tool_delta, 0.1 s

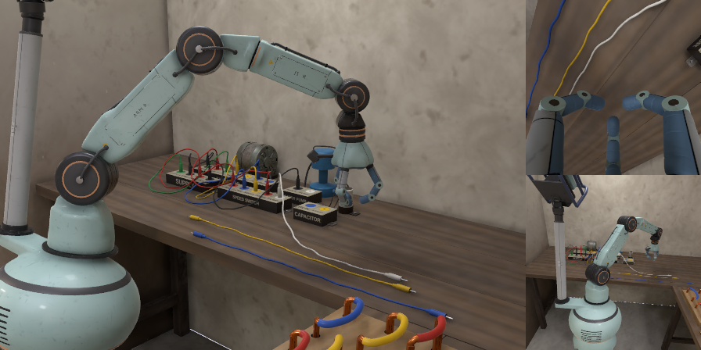R 208 440 1350, 4 100 -3, 58 0 82, 28, tips 0 -22 133, 19 11 133, -19 11 133. Base. Camera 560, 0 26 96, 100 1 0

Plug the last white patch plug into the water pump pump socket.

R467476511500498539501t500500500i500500500m500500500
